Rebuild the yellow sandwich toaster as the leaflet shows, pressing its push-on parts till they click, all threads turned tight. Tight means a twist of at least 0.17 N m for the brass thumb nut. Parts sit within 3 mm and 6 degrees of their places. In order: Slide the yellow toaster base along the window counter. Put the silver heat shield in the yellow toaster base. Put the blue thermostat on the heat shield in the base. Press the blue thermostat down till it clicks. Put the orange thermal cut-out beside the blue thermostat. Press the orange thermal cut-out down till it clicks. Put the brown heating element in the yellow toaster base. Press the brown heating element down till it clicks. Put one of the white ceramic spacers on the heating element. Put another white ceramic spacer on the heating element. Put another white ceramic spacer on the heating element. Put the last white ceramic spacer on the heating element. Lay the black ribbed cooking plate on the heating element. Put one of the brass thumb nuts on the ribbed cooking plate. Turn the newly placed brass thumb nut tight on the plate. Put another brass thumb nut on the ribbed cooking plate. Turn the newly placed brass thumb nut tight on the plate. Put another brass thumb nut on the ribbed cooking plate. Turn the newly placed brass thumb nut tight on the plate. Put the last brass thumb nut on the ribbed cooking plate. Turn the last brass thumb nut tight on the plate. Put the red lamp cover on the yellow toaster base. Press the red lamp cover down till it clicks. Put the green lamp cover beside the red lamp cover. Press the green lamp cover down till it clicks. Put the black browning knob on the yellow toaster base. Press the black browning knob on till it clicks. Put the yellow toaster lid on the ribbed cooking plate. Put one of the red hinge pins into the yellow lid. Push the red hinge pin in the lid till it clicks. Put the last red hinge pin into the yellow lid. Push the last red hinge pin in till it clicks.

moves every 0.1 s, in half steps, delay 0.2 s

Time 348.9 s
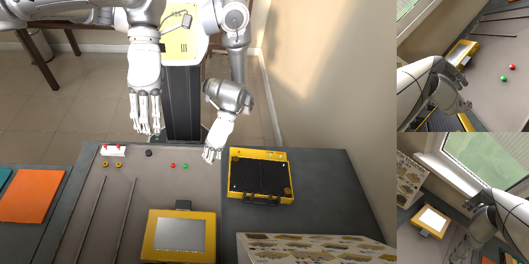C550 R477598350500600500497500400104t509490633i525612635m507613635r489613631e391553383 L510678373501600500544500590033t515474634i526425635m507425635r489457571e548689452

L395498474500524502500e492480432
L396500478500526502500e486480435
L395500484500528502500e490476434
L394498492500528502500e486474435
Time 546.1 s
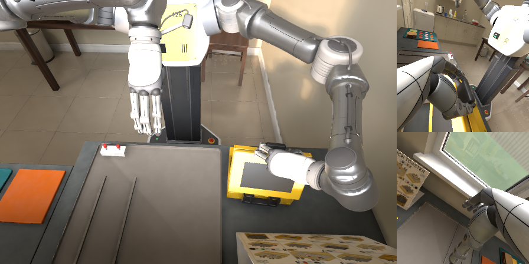C550 R477598350500600500497500400104t509490633i525612635m507613635r489613631e391553383 L556640351507564577600500491049t513481634i527417635m509416636r489453560e590591391

L497506504t505445476
Lt505445476m497530488
Lt505445476
Lt505445476
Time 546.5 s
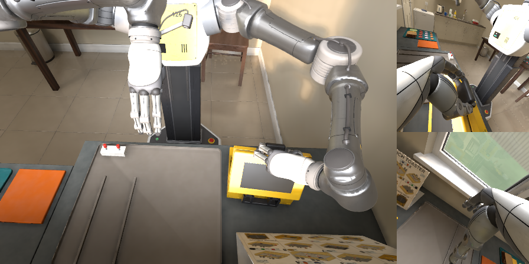C550 R477598350500600500497500400104t509490633i525612635m507613635r489613631e391553383 L556640352507564576600500491049t513481634i527416635m509416635r489453560e590592391

Lt505445476
Lt505445476
L500496502t505445476
L497488504t505445476
L495486505498502500500t505445476
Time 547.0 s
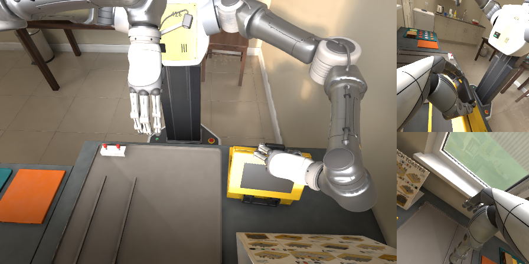C550 R477598350500600500497500400104t509490633i525612635m507613635r489613631e391553383 L556640352507564577600500491049t513481634i527416635m507416636r489453560e590592391

L493488505t505445476
L493490505t505445476
Lt505445476
L495498503t505445476
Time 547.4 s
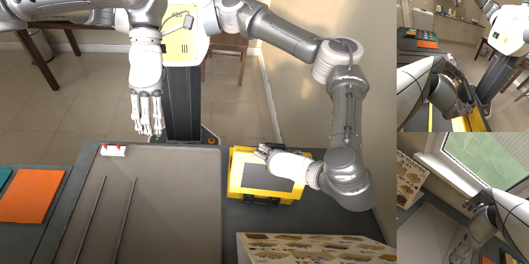C550 R477599350500600500497500400104t509490633i525612635m507613635r489613631e391553383 L555639352508564576600500490049t513481634i526416635m507416636r489453560e591591392

L498502502t505445476
L498502502t505445476
L498502502t505445476
L497504504t505445476
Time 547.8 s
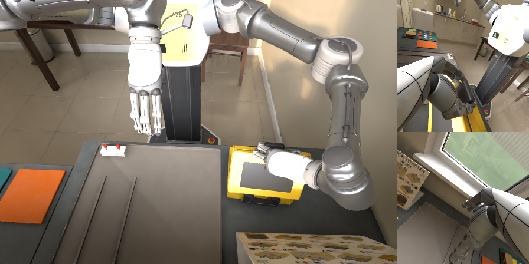C550 R477598350500600500497500400104t509490633i525612635m507613635r489613631e391553383 L555640352508564576600500490049t513481634i526416635m507416636r489453560e591591392

L497506504t505445476
Lt505445476
Lt505445476
Lt505445476
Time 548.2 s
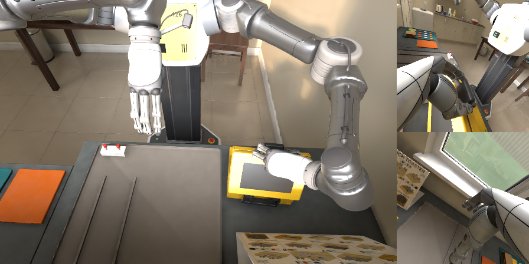C550 R477598350500600500497500400104t509490633i525612635m507613635r489613631e391553383 L555641352508564576600500490049t513481634i526416635m507416635r489453560e590592391

Lt505445476
Lt505445476
L499494504t505445476
L499486504t505445476
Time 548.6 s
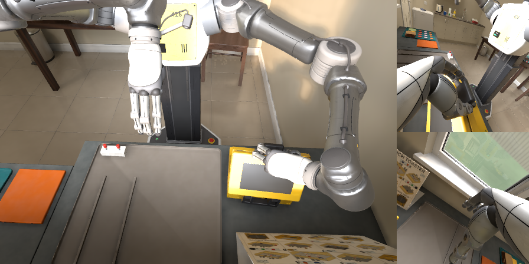C550 R477598350500600500497500400104t509490633i525612635m507613635r489613631e391553383 L555641352508564576600500490049t513481634i526416635m507416635r489453560e590592391

L503482507498502502500t505445476
L506484511t505445476
L505488509t505445476
Lt504445476
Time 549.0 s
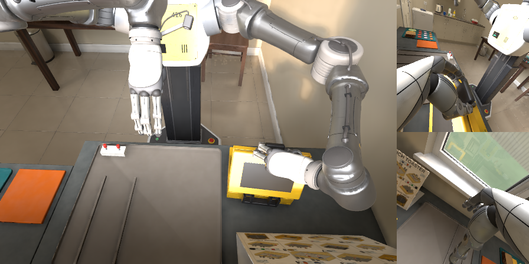C550 R477599349500600500497500400104t509490633i525612635m507613635r489613631e391553383 L556640352508565576599500490049t513481634i526416635m507416636r489453560e591591392

L498498502t504445476
L498502502t504445476
L498502502t504445476
L497502504t504445476
